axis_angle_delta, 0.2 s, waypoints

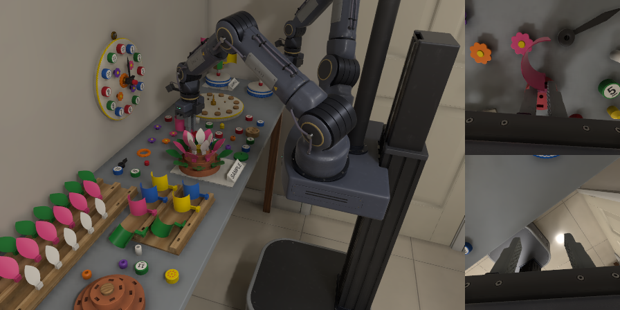R 262 -460 121, 1 0 -100, -53 -85 0, 63. L 545 -54 34, 1 0 -100, -30 -95 0, 13. Base. Camera 52 1056 680, 24 -81 -53, -95 -30 4

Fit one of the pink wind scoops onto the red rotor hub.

right position: 0.0 0.0 0.0
left position: -0.1 0.1 -1.0; rotation: 0.29 0.91 0.29 0.2; gripper: 0.0
base: 0.0 0.0 0.0
